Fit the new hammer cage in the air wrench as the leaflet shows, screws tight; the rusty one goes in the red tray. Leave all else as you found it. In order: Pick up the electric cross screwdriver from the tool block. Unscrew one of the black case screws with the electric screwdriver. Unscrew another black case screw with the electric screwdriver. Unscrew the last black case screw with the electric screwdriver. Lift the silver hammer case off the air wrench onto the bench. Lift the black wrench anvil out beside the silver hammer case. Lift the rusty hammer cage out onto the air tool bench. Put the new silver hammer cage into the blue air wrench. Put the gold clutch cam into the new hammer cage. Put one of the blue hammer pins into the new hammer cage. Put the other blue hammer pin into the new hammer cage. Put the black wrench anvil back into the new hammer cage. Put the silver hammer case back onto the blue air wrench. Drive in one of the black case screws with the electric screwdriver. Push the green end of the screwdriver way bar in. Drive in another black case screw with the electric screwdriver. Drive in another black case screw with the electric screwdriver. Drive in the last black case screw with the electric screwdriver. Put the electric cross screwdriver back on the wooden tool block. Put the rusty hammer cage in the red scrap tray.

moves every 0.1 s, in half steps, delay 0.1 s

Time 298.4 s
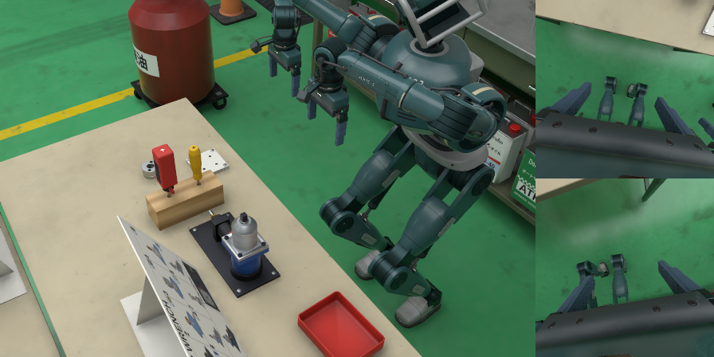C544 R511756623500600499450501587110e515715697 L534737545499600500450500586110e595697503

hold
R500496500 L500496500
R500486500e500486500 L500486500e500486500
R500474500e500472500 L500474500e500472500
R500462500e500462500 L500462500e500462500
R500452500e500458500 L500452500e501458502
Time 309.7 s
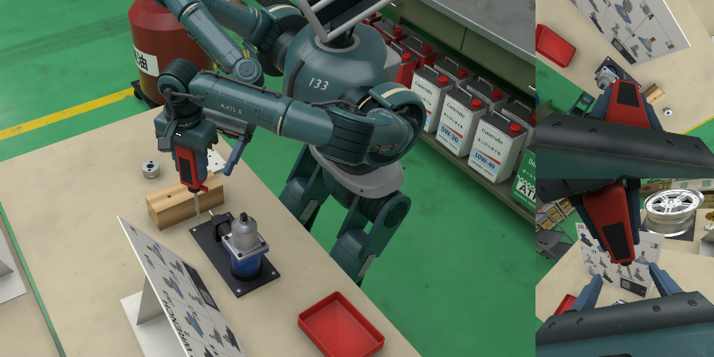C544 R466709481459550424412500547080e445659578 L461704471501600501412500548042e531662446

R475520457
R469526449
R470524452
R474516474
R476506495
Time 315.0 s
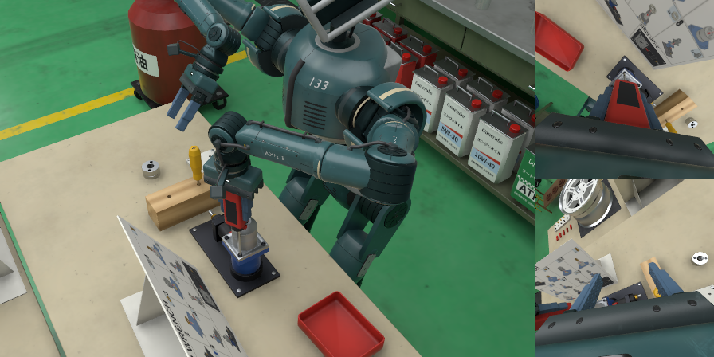C544 R445714525446573457465527590080e439664613 L481731468501600501412500548042e548673433

hold
hold
hold
hold
hold
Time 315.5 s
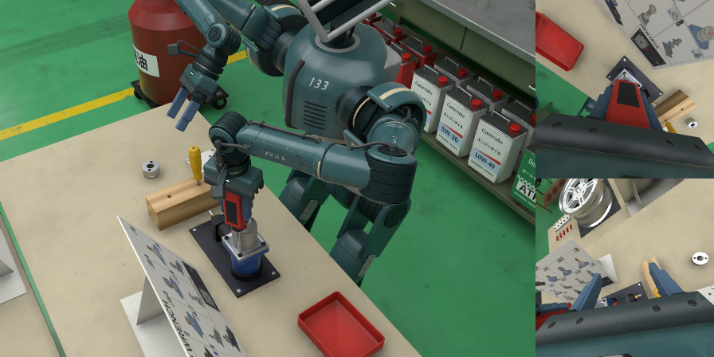C544 R445714525446573457465527590080e439664613 L481731468501600501412500548042e548673433

L501508502
L501510502
L501514502
hold
L501518502
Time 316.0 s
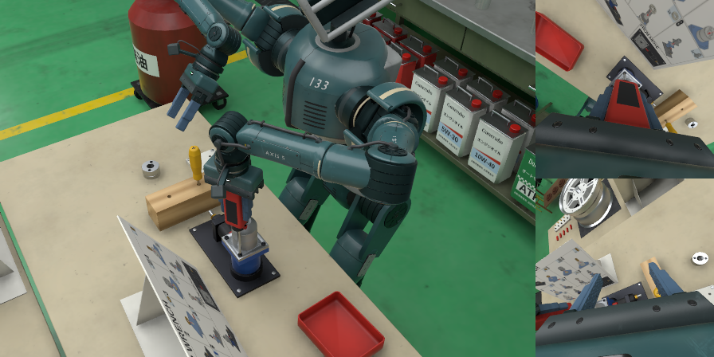C544 R445714525446572457465527590080e439664613 L481731468501600501412500548042e548673433

hold
hold
L500520500
hold
hold
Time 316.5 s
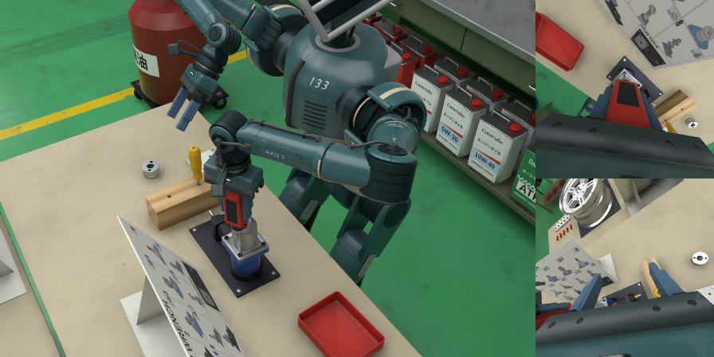C544 R445714525446572457465527590080e439664613 L481731468501600501412500548042e548673433

hold
hold
hold
L500522500
hold
